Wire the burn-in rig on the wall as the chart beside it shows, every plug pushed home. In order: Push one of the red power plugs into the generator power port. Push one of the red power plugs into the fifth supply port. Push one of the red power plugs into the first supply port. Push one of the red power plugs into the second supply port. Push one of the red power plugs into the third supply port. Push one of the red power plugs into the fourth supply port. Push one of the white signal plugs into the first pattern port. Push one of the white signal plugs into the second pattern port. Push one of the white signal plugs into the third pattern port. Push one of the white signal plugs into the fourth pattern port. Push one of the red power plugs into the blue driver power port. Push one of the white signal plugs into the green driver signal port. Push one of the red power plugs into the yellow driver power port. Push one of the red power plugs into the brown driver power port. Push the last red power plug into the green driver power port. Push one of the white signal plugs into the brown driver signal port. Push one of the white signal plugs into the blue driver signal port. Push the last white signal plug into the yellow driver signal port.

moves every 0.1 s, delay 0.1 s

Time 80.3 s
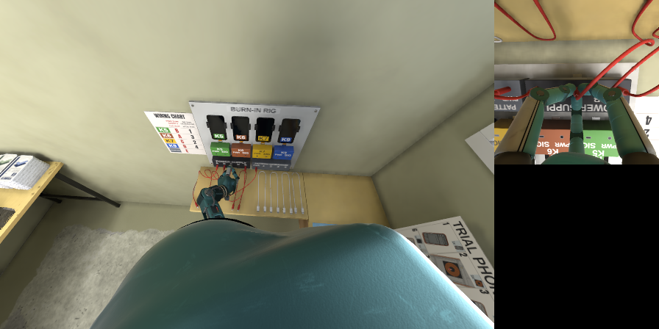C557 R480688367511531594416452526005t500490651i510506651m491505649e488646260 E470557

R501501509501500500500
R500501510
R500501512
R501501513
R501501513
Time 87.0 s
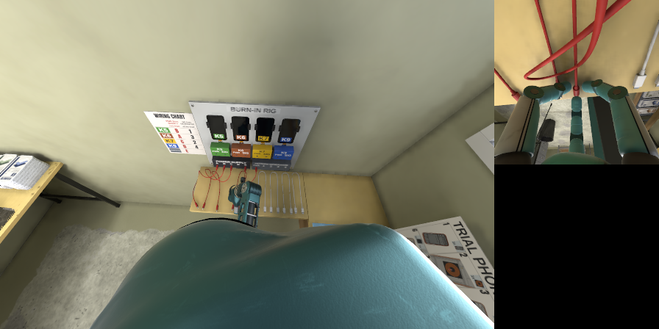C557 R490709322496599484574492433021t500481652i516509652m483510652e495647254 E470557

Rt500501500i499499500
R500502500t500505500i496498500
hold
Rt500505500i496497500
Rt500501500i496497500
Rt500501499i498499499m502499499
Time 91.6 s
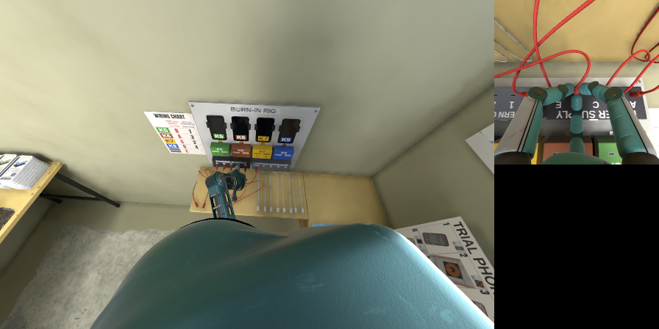C557 R490688361506567574417463541009t500487651i511506651m488507651e490646262 E470557

R500499510t501511495i490489493m505496497
R501499507t500509496m510495495
R501500504
R500500503
Rt500511494i486492492m511494493
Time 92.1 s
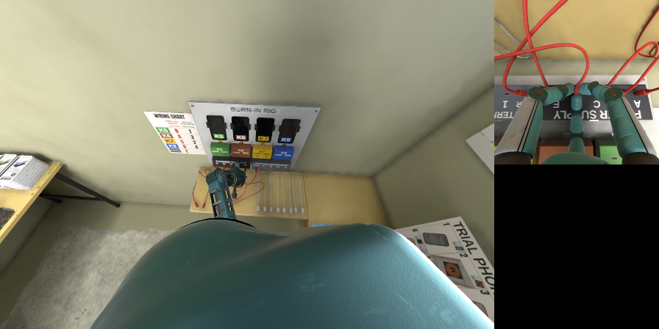C557 R490688365506567574417463541009t500487652i511506651m488507651e489645266 E470557

R500499503t500513494i484491491m513493492
R500498502503501499500t500514493i483490489m515492491
R500498501507501499500
R500498501512500499500
R500498500516500499500t500514493
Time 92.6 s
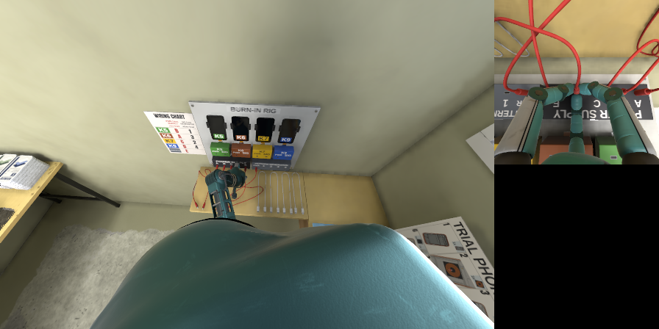C557 R490688365507564576416462540008t500488652i511506651m489506651e489645264 E470557

R500498500513500500500
R500498500507500500500
hold
hold
hold
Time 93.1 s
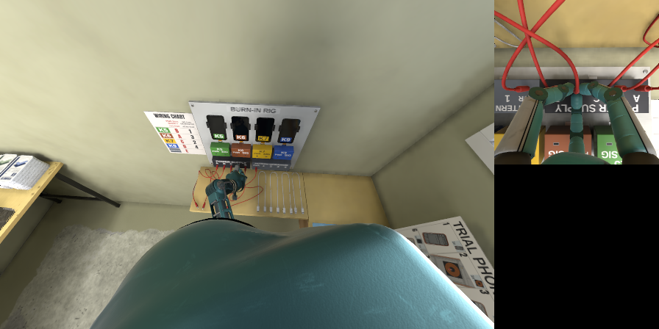C557 R490687365508550586416456532005t500487652i510506651m493504648e491646258 E470557

R499501503502501500500t500521488i476486483m516490487
R499501505503502500500t500522487i474485481m518490486
R499501506502502500500
R500501506501501500500t500522487
R500501506
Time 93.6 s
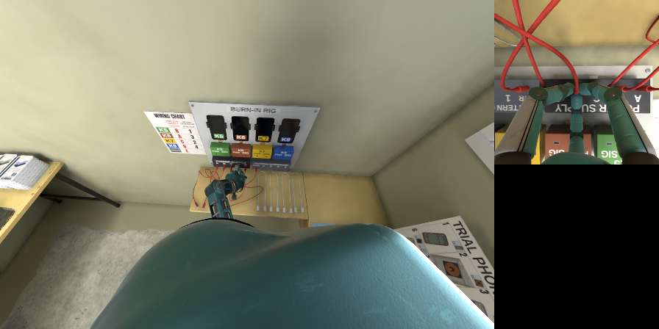C557 R490687366510547588417456533004t500488652i510506651m494504648e490646259 E470557

hold
hold
hold
R500501507501499500500
R501502509502498500500
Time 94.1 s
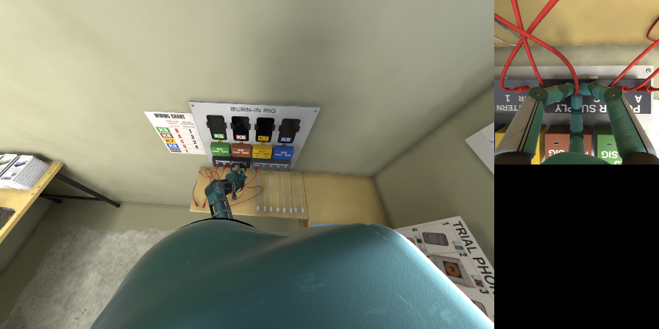C557 R490687366510547588417456533004t500488652i510506651m494504648e490646259 E470557

R501502511
R500501512
R500502514
R500502515
hold
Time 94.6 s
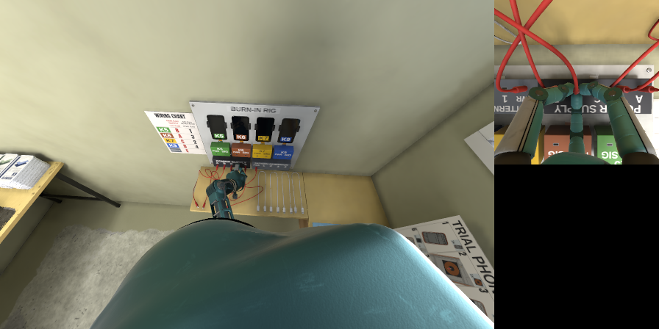C557 R490687368508546589416455531004t500488652i510506651m494503647e490646261 E470557

R501501511
hold
hold
R500501505
R500500500
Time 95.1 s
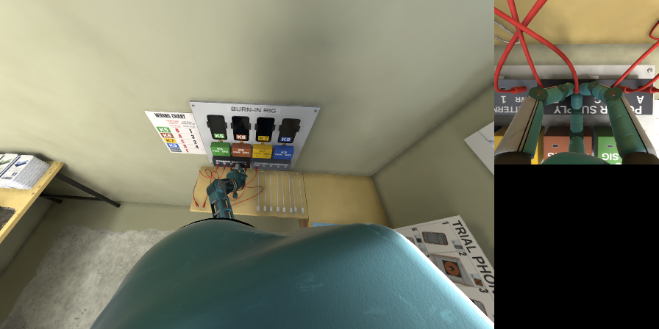C557 R490687369508546589416455531004t500488652i510506651m494503647e491646261 E470557

R500500497
R500500496
R500500496t500520488i477486483m515491489
Rt500517491i480488487m512493492
Rt500519489i477487484m514492490
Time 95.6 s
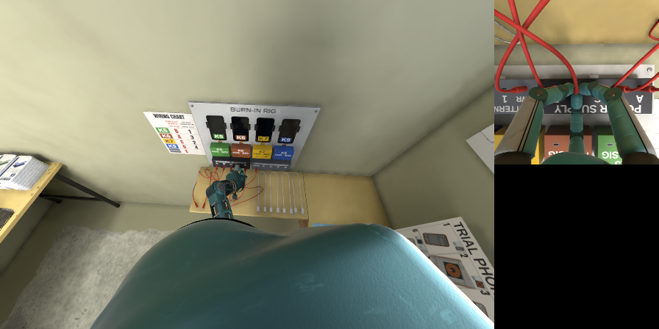C557 R490687366508545589416455530004t500488652i510506651m494503647e491646257 E470557

Rt500521488i475486482m516491488
Rt500523487i473485480m518490487
hold
R500500498t500521488i476486482m516491488
R500500499t500511493i486492490m507496495
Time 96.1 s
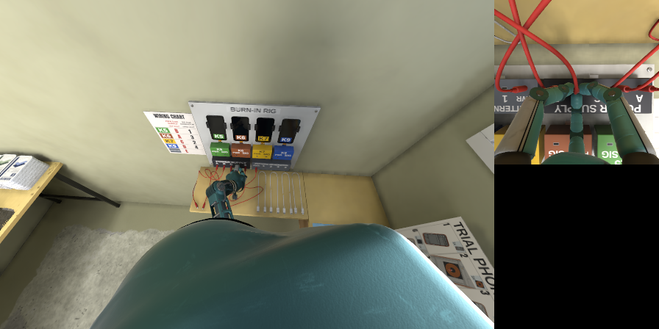C557 R490687366508545589416455530004t500488652i510506651m495503648e491646257 E470557

R500500500t500498499i500500499m494503503
Rt500493500i507504501m489507505
R500499498t500493500i507504501m487508505
R500499492t500494501i507504502
R499495484t500496500i506504501m496502501
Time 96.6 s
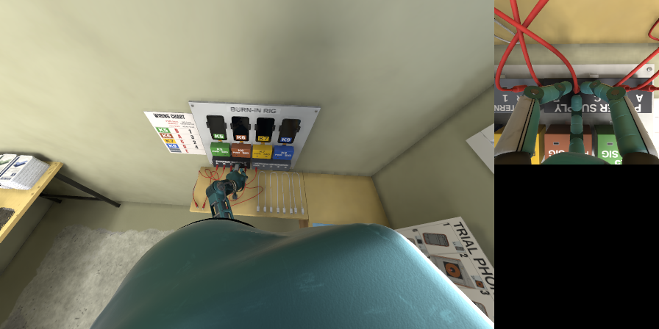C557 R490686366508545589416455531019t500481652i514508652m485509652e491646258 E470557

R498487477t500497500i505503501
R499483477499503503500t500500501i502501500
R501484483498509509500t500502500i499499500
R504486487497517516500
R508488487498523522500i498499500
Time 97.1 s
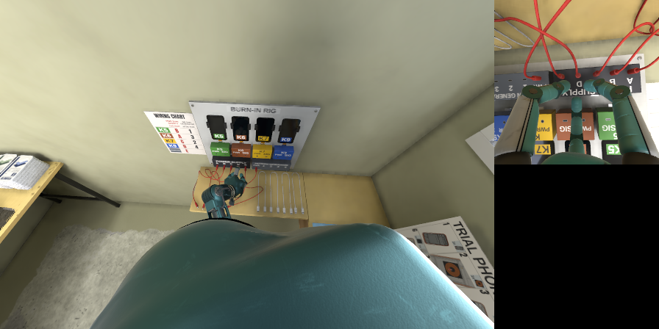C557 R490679355512548587424448539025t500480653i519511653m482510653e493647251 E470557

R511490486500527526500
R513492485502528526500
R515494485503529525500
R517497485504530524500
R518498487505530524500
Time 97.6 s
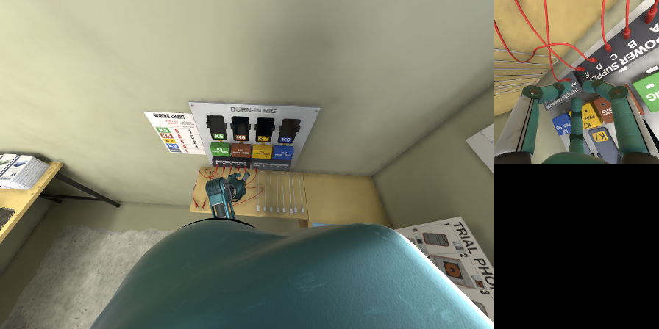C557 R497675347530556577484423562023t500480652i517510653m482510653e493647252 E470557

R518499487505529523500
R517499486504529523500
R516499486503530524500
R516500486502530524500
R516501485502530523500
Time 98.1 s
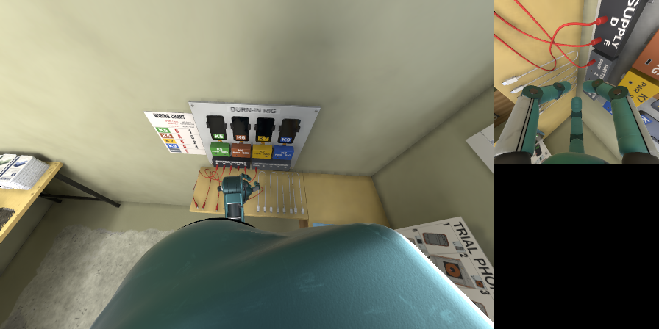C557 R507675338543567560552427545023t500480652i517510653m482510653e494647250 E470557

R516502485501530523500
R517505485499531523500
R517508485497531522500
R517512485495531522500
R517517486493531521500
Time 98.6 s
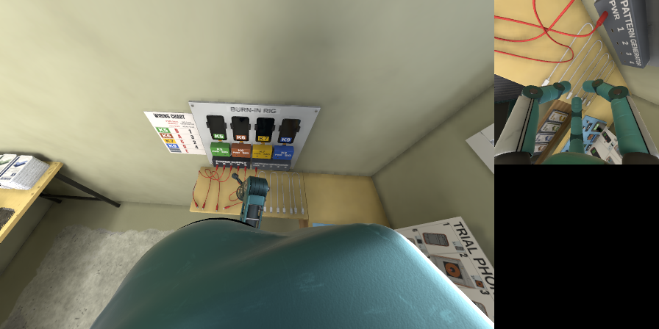C557 R516678329537586535592460501023t500480652i517510653m482510653e495647250 E470557

R517522486491531520500
R516526487490529520500
R514530489489527519500
R511530492490523516500
R508526494491518513500
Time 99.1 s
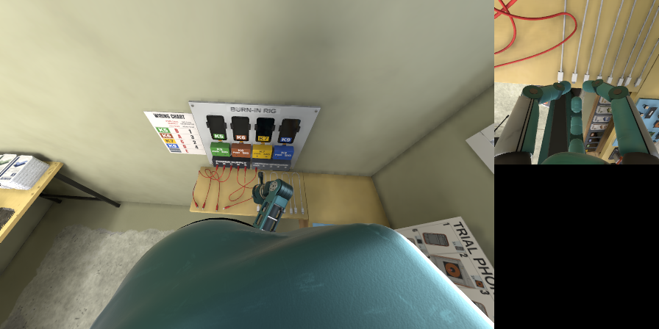C557 R523692321511599503588491454023t500480652i517510653m482510653e499647255 E470557

R505519496494512509500
R501509499497505504500
R500502500
hold
hold
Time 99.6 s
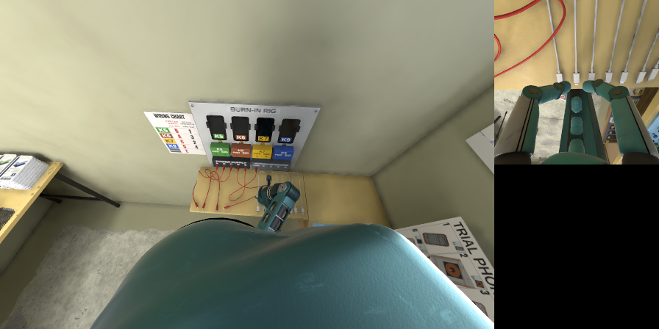C557 R524699319500600494581497442023t500480652i517510653m482510653e502646258 E470557

R500511502501499500500
R501522505500498500500
R501521504
R500514502500499500500
R500508500
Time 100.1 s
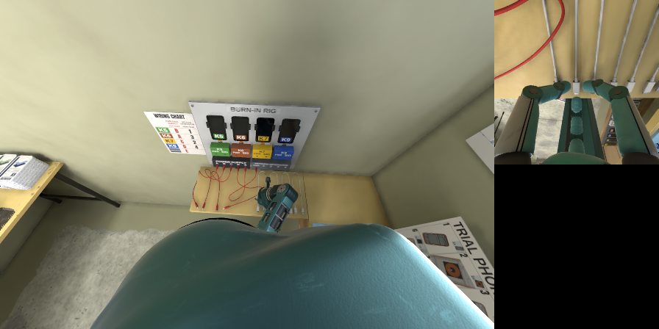C557 R525707321500600494582497443023t500480652i517510653m482510653e503646259 E470557

R500505500
R500504498
R500503498
R500502499m501500500
hold
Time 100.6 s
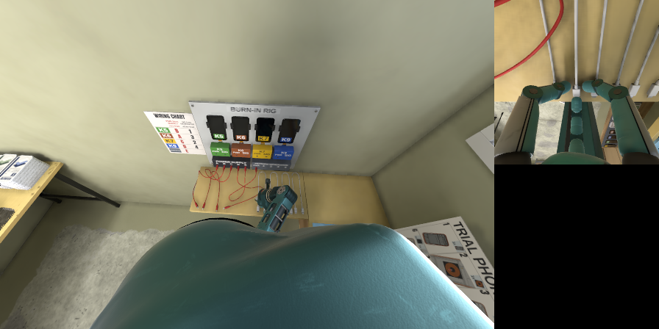C557 R525709320500600494582497443023t500480652i517510653m483510652e503646259 E470557

R500501500
hold
hold
R500500500503500500500t500501500i498499500
R500500500505500500500t500504500i496497500
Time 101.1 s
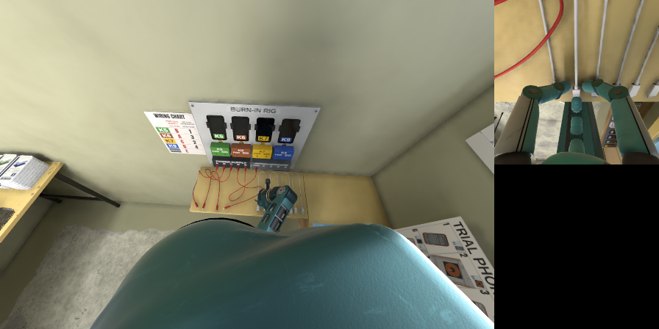C557 R525709320500600495582497443023t500480652i517510653m483510652e503646259 E470557

R500500500504500500500
R500500500t500504500i495497500m499500500
Rt500504500i495497500
Rt500501500i498499499m502499500
Rt500503498i495497497m506497498
